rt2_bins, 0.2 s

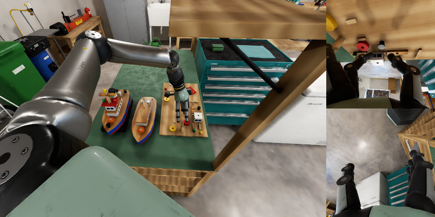R 379 -396 1134, 0 1 -100, 0 100 1, 126, tips 0 -75 145, 23 74 147, 0 74 147, -23 74 147. L 602 192 914, 5 -38 -92, 97 24 -5, 32, tips 0 26 145, 23 -102 129, 0 -24 146, -23 -101 130. Base. Head 33 48. Camera 121 42 1465, 56 36 -75, 54 -84 0

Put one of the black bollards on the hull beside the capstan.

0 128 128 128 128 128 128 0 128 128 128 128 128 128 128 128 128 128 128 128 128 128 123 128 128 128 189 128 128 128 128 128 128 128 128 128 128 128 128 128 128 128 128 128
